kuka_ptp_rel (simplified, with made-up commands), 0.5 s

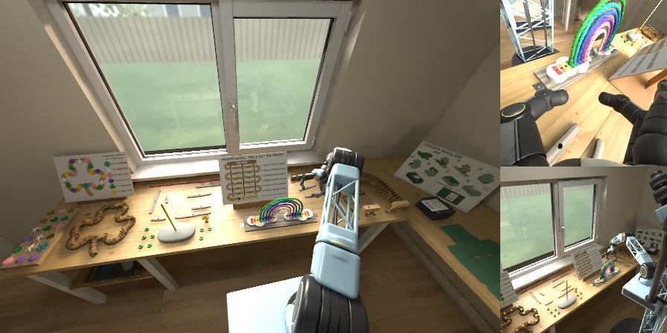R joints 35 75 -1 53 22 110 -87, 651 -305 95, -46 75 -48, 75 62 24, 50, tips 0 -37 159, 30 125 157, 0 36 161, -30 125 157. Torso joints 506. Base. Camera 23 187 907, 75 -14 -65, -19 -98 0

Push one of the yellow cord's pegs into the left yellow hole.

PTP_REL {A1 -6.85, A2 -3.23, A3 0.70, A4 -5.72, A5 -18.48, A6 -18.38, A7 -31.22}
GRIP(49.5)
